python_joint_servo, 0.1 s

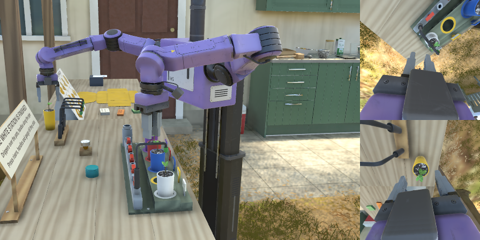R joints 120 68 39 63 -43 -89 -64, 502 -604 159, 0 0 -100, 98 -20 0, 76. L joints 152 62 26 105 -39 -95 -20, 474 376 258, 0 0 -100, -96 -27 0, 26. Torso joints 836. Base. Camera 1025 1349 626, -53 -80 -28, -84 55 2
right.servo_j([2.091, 1.190, 0.683, 1.106, -0.753, -1.562, -1.122])
right.gripper.move(0.076)
left.servo_j([2.647, 1.081, 0.456, 1.832, -0.680, -1.650, -0.355])
left.gripper.move(0.026)
torso.move(0.836)
base.move(0.000, 0.000, 0.000)

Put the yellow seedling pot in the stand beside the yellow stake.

right.servo_j([2.061, 1.180, 0.683, 1.091, -0.749, -1.533, -1.142])
left.servo_j([2.646, 1.080, 0.457, 1.831, -0.679, -1.650, -0.355])
